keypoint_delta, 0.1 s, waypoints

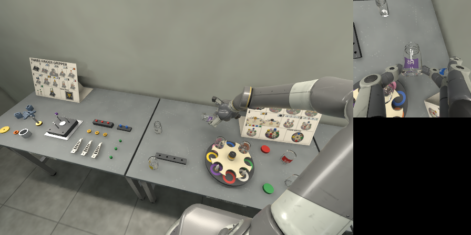R 213 660 585, -31 87 38, 52 -18 84, 44, tips 0 -35 175, 30 101 174, 0 33 178, -30 96 176. Base. Camera 855, 0 75 67, 100 0 0

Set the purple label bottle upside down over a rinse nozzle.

R469444470556517500563524459t500521494i500506495m500468488r500499500 B500500500
